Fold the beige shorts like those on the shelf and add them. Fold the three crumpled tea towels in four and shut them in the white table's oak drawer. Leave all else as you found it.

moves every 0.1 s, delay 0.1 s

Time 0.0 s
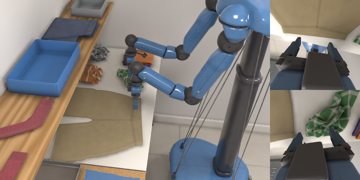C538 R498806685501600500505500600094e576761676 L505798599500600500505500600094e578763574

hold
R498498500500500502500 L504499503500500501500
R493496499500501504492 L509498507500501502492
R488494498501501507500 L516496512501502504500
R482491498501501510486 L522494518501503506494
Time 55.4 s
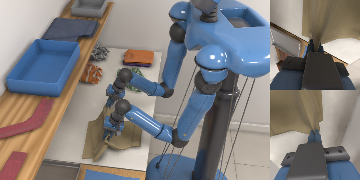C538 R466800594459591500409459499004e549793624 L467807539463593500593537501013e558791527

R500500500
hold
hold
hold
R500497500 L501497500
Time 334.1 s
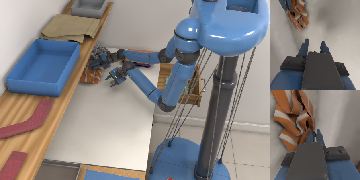C538 R427817715408538489465409479014e552775689 L464810663449576539561565454043e548784583

hold
hold
hold
R499500499501501500486
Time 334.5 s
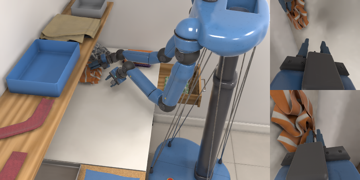C538 R427817715408538489465409479014e552775690 L464810663449576539561565454043e548784583

R498500499
R499500499500500500500
hold
hold
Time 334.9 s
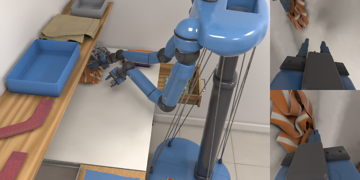C538 R426817714408538490465409479002e551775689 L464810663449576539561565454043e548784583

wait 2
R502498501499501500500
R505496502498502500500
R509493503497503499500
R511491504497503499500
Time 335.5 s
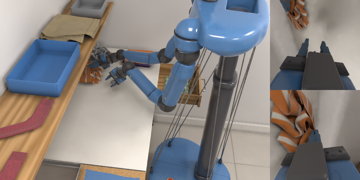C538 R428816715408538491464409481002e554776688 L464810663449576539561565454043e548784583

R513491504496504499500
R514490504495505499500
R515490505495505499500
R514490505495505499500
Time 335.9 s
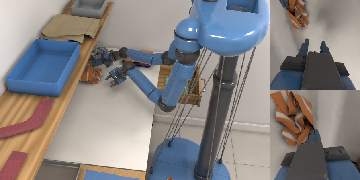C538 R433812717408539494462408488002e559779687 L464810663449576539561565454043e548784583

R513491504496505499500
R512492504496504499500
R509493503497503499500
R506495502498502500500
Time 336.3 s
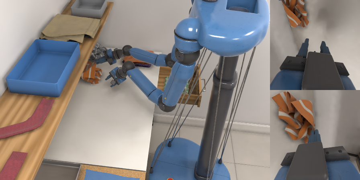C538 R439808719409541498460409498002e565781685 L464810663449576539561565454043e548784583

R503497501499501500500
hold
hold
hold
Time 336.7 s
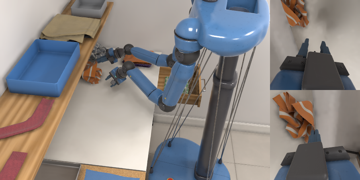C538 R440807719409541499459409499002e566782684 L464810663449576539561565454043e548784583

R503498503
R506496506500499499500
R510494510
R512493513500498499500
R514492515500497499500
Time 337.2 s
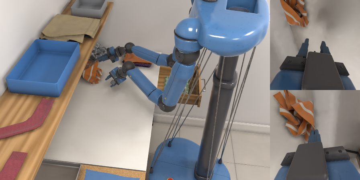C538 R443806722409542498458409499002e568782685 L464810663449576539561565454043e548784583

R515491516500497499500
R516493517500497499500
R516494517500498498500
R516494517500498498500
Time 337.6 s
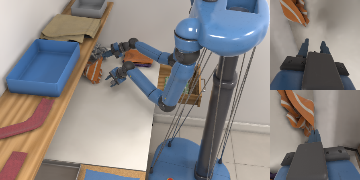C538 R450802730410543494457410497002e569782688 L464810663449576539561565454043e548784583

R516494518500498499500
R516495518500498499500
R516496517500498498500
R515497516500498498500
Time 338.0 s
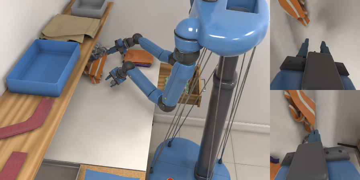C538 R458800737411545491455411495002e570782691 L464810663449576539561565454043e548784583

R514497515500498499500
R511498512500499499500
R507499508500499499500
R504499504
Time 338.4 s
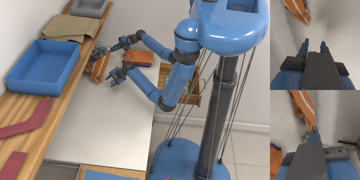C538 R463799743412547489454412494002e571781693 L464810663449576539561565454043e548784583

hold
hold
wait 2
L497500508499501499497
L493502518
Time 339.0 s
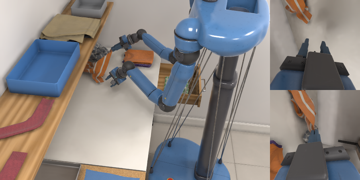C538 R464799744412547489453412494002e571781693 L464810663449576539561565454043e548784583

L489504529500501499500
L486505537500502500483
L485506540499502500500
L484508538499502499488
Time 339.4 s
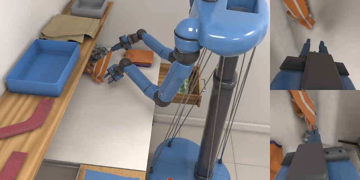C538 R464799744413547489453412494002e571781693 L460812675450577540560564452026e541781592

L484509534500503499500
L485509530500503499493
L486510523500503499500
L486511517500502500495
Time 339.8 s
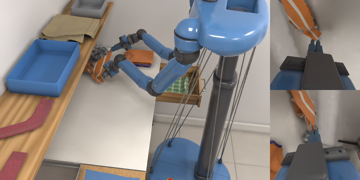C538 R464799744413547489453412494002e571781693 L453816690453578540559562449004e532773605

L486513510500502500500
L486514505
L487516502
L488517501
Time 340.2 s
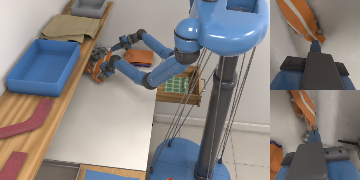C538 R464799744412547489453412494002e571781693 L447822696454579542558562447000e525767611

L492516500
L497513500
L500510500
L500508500
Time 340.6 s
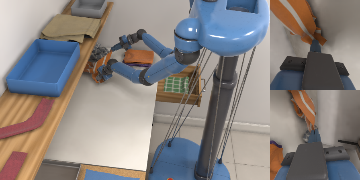C538 R464799744413547489453412494002e571781693 L443829696454579542558562447000e521763614

L500505500
L501503500
hold
L501504499499500499500
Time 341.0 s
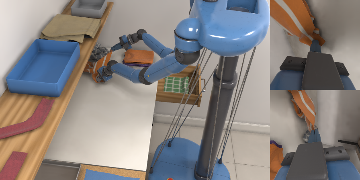C538 R464799744412547489453412494002e571781693 L443831696454578542558562447000e521762614

hold
hold
R503500498 L505504496499501499500
R507500495500501499500 L511504492
R512500491500502498500 L519503487498502498500
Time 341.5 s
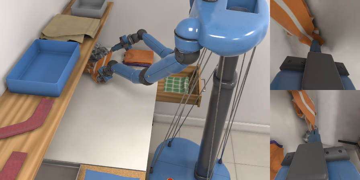C538 R465799743413547489453412494002e571781693 L444831696455579542558562446000e521763614

R515501487500502497500 L525503483497503497500
R518501485500502497500 L528503481496504497500
R519501484500502497500 L530503480496504497500
R519501484500501497500 L530503480497504496500
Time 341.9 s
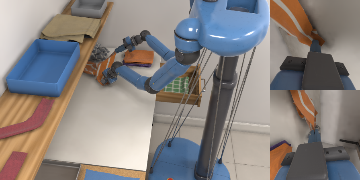C538 R472799737414551492449414495002e577784687 L454831689459581541557558442000e529771606

R518501484500501497500 L530503479497504496500
R518502483500502497500 L530503479496504497500
R518502483500502496500 L530503480496504497500
R518501484500502496500 L530503480497504497500
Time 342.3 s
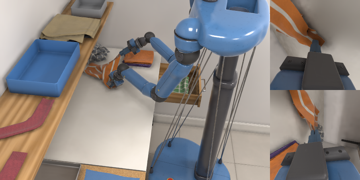C538 R480800730416555494445416497002e584786680 L466831680464585539555553436000e538778597

R518502484500502497500 L531503479497504497500
R517502484500502497500 L531503479496504497500
R517501483500502497500 L530503479496504496500
R517501483500502497500 L530503479496504496500
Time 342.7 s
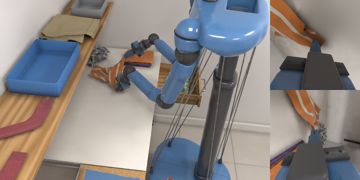C538 R488801723419559497441419498002e591786672 L479831671470587538553548431000e546783588

R516502483500502497500 L531503480496504497500
R516502483500502496500 L531503480496504497500
R516503483500503495500 L530503479496504497500
R516503483500503494500 L530503479496504497500
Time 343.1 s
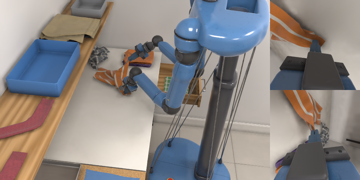C538 R495802715422563500437422500002e599786666 L492831663475590535551543426000e553785580

R516502483500502495500 L531503479496505497500
R516502483499502495500 L531503479496505498500
R516503483499502495500 L530503479496504498500
R516503483500503495500 L530503479496504497500
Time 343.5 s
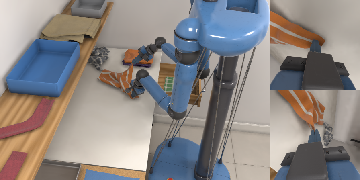C538 R502803708428569502431428503002e606785661 L504831654479592532547538420000e560786571

R515504482500503494500 L530503479496504497500
R514503482499502494500 L531502479496505497500
R514503482499502495500 L530502479496505497500
R515504482500502495500 L530502479496504498500
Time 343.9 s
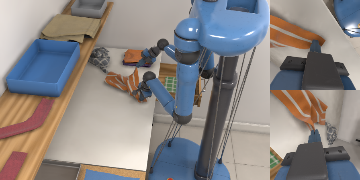C538 R509804700434575505426433506002e614783659 L517831646485595529543533416000e566786562

R515503483500502495500 L530502479496504498500
R513503483499502495500 L529502480496504497500
R512503484499502495500 L526502482496504497500
R509502488500502497500 L520502486497503498500
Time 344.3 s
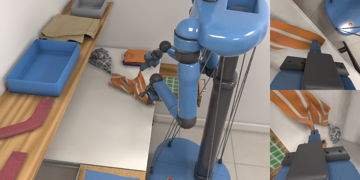C538 R516806691440580507421440510002e623780660 L530832637489596524538526412000e570784551

R506502492500501498500 L514502490498502499500
L508502494
hold
R500500500 L501502498
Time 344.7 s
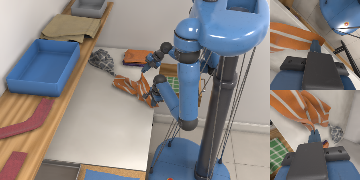C538 R517806689442581507420441510002e625779661 L533832634490597523537525411000e571784548

hold
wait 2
L501495498
L501488498499500499510
L501484499500497500509
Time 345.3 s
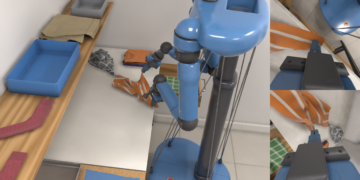C538 R517806689442581507420441510002e625779661 L534831634490597523537525410000e571784548

L501484499501494501520
L503485497502492501500
L505487496502491501500
L503492497502493500500
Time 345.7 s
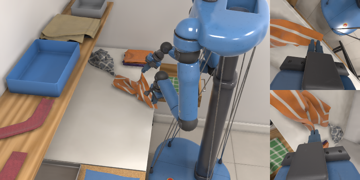C538 R517806689442581507420441510002e625779661 L535823633487596523545527415009e570783546

L501497499
L500499500500500500500
L500500500
hold
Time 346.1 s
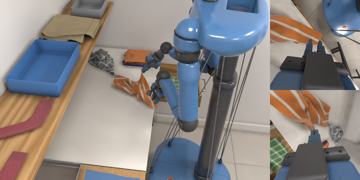C538 R517806689442581507420441510002e625779661 L535822632486596524549528417020e570783545

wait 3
R499500500
L499500501 B499500500
R498500501 L498500501 B498501500
R498500501 L498500501 B497501500
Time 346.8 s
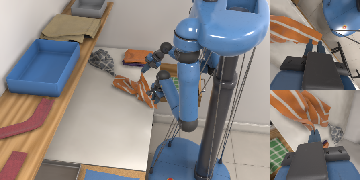C538 R517806689442581507420441510002e625779661 L535822633486596524549527417020e571783546

R497500501 L497499502 B497501500
R497499502 L496499502 B496501500
R496500503 L496500503 B495501500
R495500503 L495500503 B495502499
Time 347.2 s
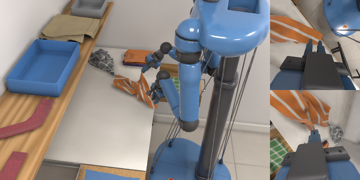C538 R517806689441581507420441510002e625780660 L535822632486596524549527417020e572784546

R495500503 L495500503 B494502499
R494500503 L494500503 B493502500
R493499504 L493500504 B493502500
R493499504 L493499505 B493503500
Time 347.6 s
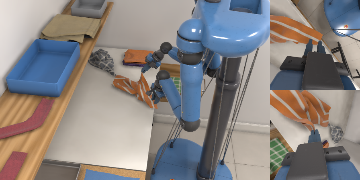C538 R517806689442581508420441510002e624782659 L535822632486596524549527417020e574784547

R492500505 L493500505 B492503499
R491500505 L492500505 B491503499
R491500505 L491500505 B490503500
R491500505 L491499505 B489503500
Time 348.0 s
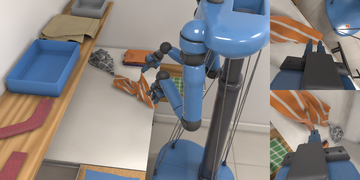C538 R516806689442581508420441511002e623783658 L534822633486596524548528417020e576785549

R491500506 L491499506 B489503499
R490499506 L490500507 B489503499
R489500507 L489500507 B488504500
R488500507 L488500507 B488504500
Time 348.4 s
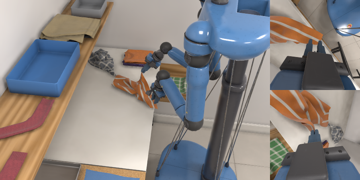C538 R517806689442581508420441511002e622784657 L535822633486596524548527417020e578786550

R489500507 L488500506500499500500 B487504499
R488499507 L488500507 B487504499
R488499507 L488499508 B486504499
R487500507 L488499508 B486504499
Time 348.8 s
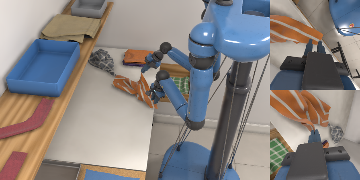C538 R516806689442581508420441511002e621785656 L534822633486596524549527417020e581786552

R486500508 L487499508 B486505499
R487500508 L487500508 B486505500
R486499508 L486500508 B485505500
R486500508 L486500508 B484504499
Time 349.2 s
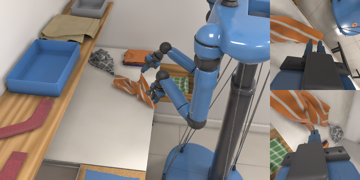C538 R516807689442581508420441511002e620786655 L534822633486596524549527417020e584786554

R486500509 L486499508 B484505499
R486499509500499500500 L486499509 B484505499
R485499509 L485500509 B484505499
R485500508 L485500509 B484505499
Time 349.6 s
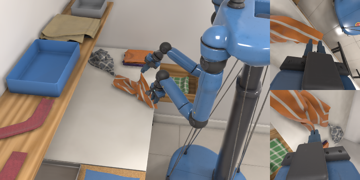C538 R516806689442581508420441511002e619786654 L534822633486596524548527417020e585786555

R485500508 L485500509 B484505500
R485500509 L485499509 B484505499
R485499509 L485499509 B484505499
R485499509 L485500509 B483505499
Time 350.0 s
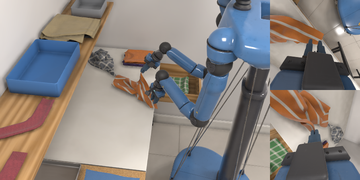C538 R516806689442581508420441511002e618786653 L534822633487596524548527417020e588785557

R485500509 L485500509500499501500 B483505500
R485500509 L486499509 B483505499
R485499509 L486499509 B484505499
R485500509 L485500509 B484505499
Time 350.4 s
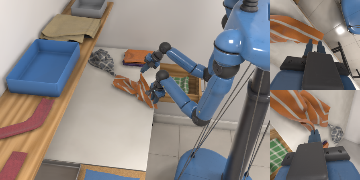C538 R516807689442581508420441511002e618785652 L534822633486596523549528417020e589784558

R485500509 L485500509 B484506499
R485500509 L485499509 B484506499
R485499508 L486499508 B484505499
R486499508 L486500508 B484504500
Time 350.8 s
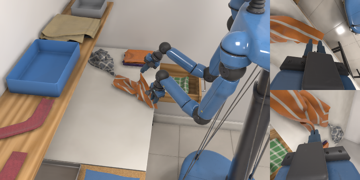C538 R515807690442581508420441511002e618783651 L533822633486596523548527417020e591782558

R486499509 L486500509 B484505500
R486500509 L486500509 B485505499
R486500508 L486499508 B485505499
R487500507500499500500 L487499507 B485504499
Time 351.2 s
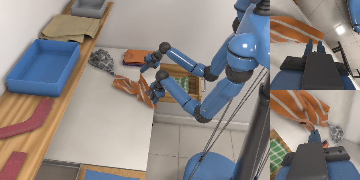C538 R515807690442581508420441511002e618781650 L533822633486596523548527417020e592780559

R487499507 L487499507500499500500 B486504499
R487499508 L488499508 B486504499
R488500508 L488500508 B486505500
R488500507 L488500507 B487504500
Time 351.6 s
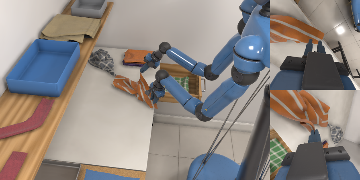C538 R515807690442581507420441511002e619778649 L533822633486596523549527417020e593777560

R489499506 L489500506 B488504499
R489499507 L489499507 B488504499
R489500507 L489500507 B488504499
R490500506 L490499506 B489503500
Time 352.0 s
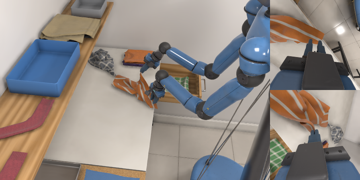C538 R515806690442581508420441511002e619776649 L533822633486596523548527417020e594775560

R491499505 L491499505 B489503500
R491499505 L490499505 B490503500
R491500505 L491500505 B490503499
R492500505 L492500505 B491503499
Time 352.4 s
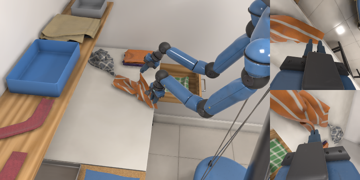C538 R515806689442581508420441511002e619773648 L533822633486596523548527417020e595771560

R493500505 L493500505 B492503499
R493499504 L493499505 B493502500
R493499504 L494500504 B493502500
R494500503 L495500503 B493502500
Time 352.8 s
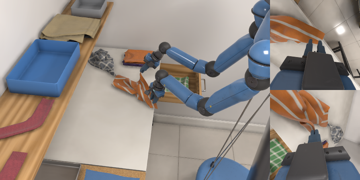C538 R515806690442581508420441511002e619771648 L533822633486596523548527417020e595769561

R495499503 L495499503 B494502500
R496500502 L495499502 B495502500
R496500502 L496500502 B496502499
R497500502 L497500502 B496501499
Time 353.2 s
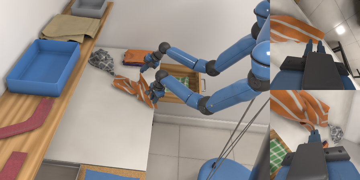C538 R515806689442581508420441511002e619769647 L533822633486596523548527417020e595768561

R497500502 L497500502
R498499502 B498500500
L499499501
R500500500 B499501500
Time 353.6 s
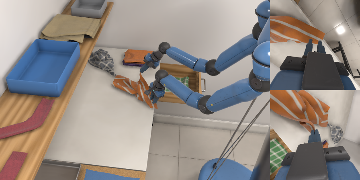C538 R515806690442581508420441511002e619769648 L533822633486596523548527417020e595767561

hold
hold
R500500500 L500500500
hold
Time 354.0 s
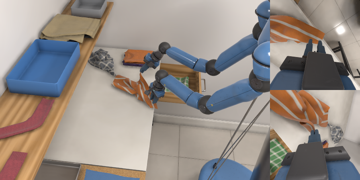C538 R515806690442581508420441511002e619769647 L533822633486596524548528417020e595767561

hold
hold
hold
L503500498502498501500
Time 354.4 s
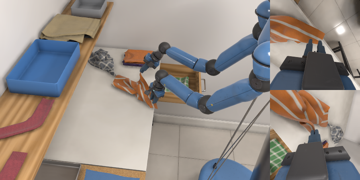C538 R515806690442581508420441511002e619769647 L533822633486596523548527417020e595767561

L506500497503496503505
L509500495505494505500
L511499494507491506508
L513500493509490507500
